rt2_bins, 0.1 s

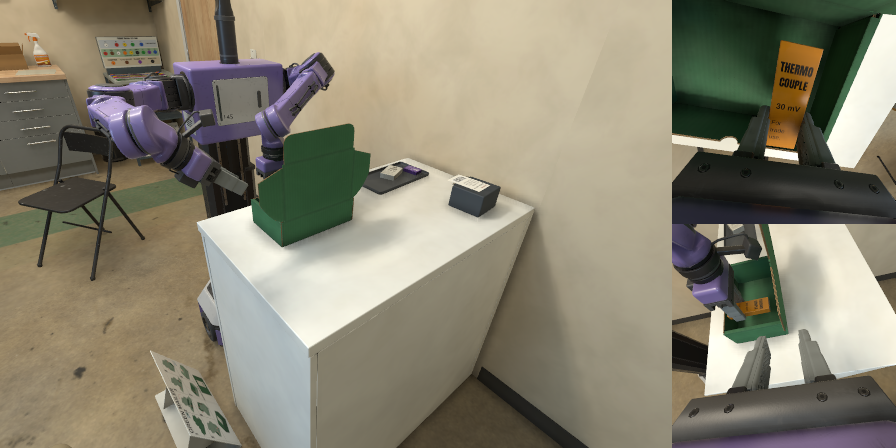R 643 -264 1117, 0 76 -65, 100 0 0, 36. L 525 -100 986, -1 1 -100, 2 -100 -1, 35. Base. Camera 1309 -523 1442, -66 54 -52, 61 79 4

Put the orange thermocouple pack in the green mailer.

0 128 128 128 128 128 128 156 128 128 116 128 128 128 167 128 128 128
